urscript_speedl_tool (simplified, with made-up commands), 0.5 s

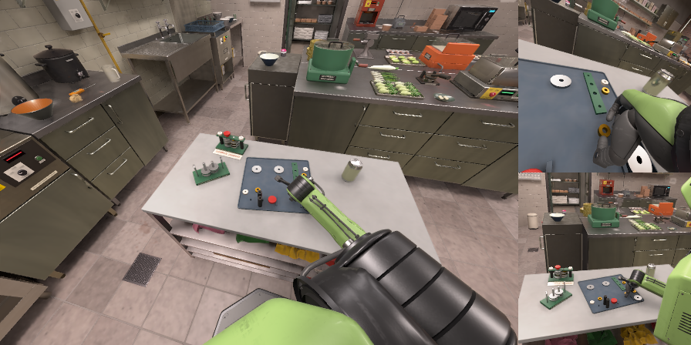R 161 625 428, -13 98 11, 66 0 75, 19, tips 17 23 106, 17 71 107, 6 43 75, -10 40 66. Head -28 49. Camera 633, 0 75 66, 100 0 0

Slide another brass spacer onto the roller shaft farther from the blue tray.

speedl(in_tool([-0.004, 0.001, 0.013, 0.00, 0.00, -0.03]), a=5)
rq_move(230)
set_thumb([0.002, 0.010, 0.000])
set_index([0.002, -0.017, 0.000])
set_middle([0.000, 0.000, 0.000])
set_ring([0.000, 0.000, 0.000])
set_head([0.00, 0.00])
